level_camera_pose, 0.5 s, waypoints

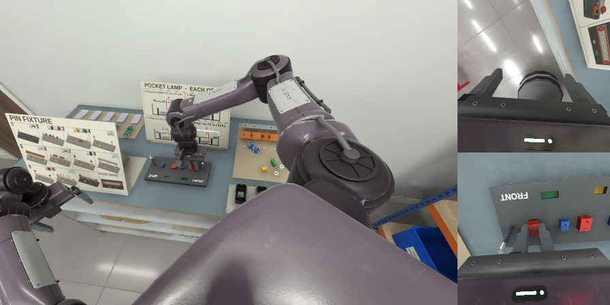R -148 633 419, 0 100 0, -99 0 12, 17. L -513 571 192, 0 100 0, 65 0 76, 110. Base. Head -49 52. Camera 677, 0 79 62, 100 0 0
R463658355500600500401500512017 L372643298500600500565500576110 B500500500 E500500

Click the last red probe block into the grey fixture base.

R463661355500600500401500512000
